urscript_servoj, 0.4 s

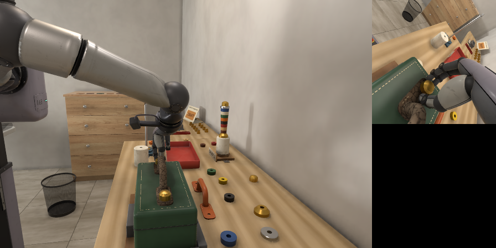R joints 114 54 47 85 146 63 89, 485 -201 941, 0 -1 -100, -12 99 -1, 24, tips 12 21 104, 20 58 105, 5 58 105, -8 34 55. Torso joints 793. Base. Camera 454 -783 1168, 17 96 -21, 99 -17 2
servoj([1.9817, 0.9388, 0.8147, 1.4839, 2.5562, 1.1035, 1.5520])
rq_move(179)
set_thumb([0.012, 0.021, 0.104])
set_index([0.020, 0.058, 0.105])
set_middle([0.005, 0.058, 0.105])
set_ring([-0.008, 0.034, 0.055])
set_torso([0.793])
set_base([0.000, 0.000, 0.0000])

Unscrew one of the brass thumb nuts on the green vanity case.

servoj([2.4229, 0.9649, 0.3163, 1.9208, 2.2225, 0.3701, 2.6557])
set_thumb([0.013, 0.021, 0.104])
set_index([0.020, 0.057, 0.105])
set_base([0.000, 0.000, 0.0001])
